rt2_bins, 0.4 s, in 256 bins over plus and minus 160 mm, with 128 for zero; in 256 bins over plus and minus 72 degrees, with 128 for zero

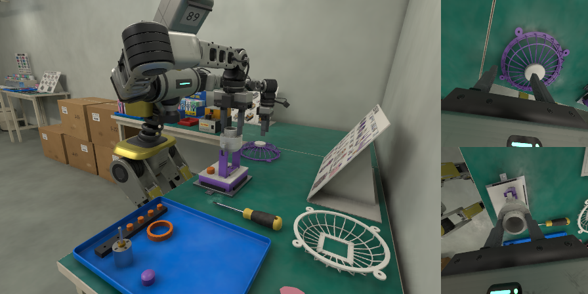R 353 -123 191, 0 1 -100, 99 -14 0, 45. L 390 263 99, 0 0 -100, -1 -100 0, 70. Base. Camera 575 -789 375, -34 88 -33, 93 37 3

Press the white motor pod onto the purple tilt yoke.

0 128 128 121 128 128 128 174 128 128 128 128 128 128 93 128 128 128
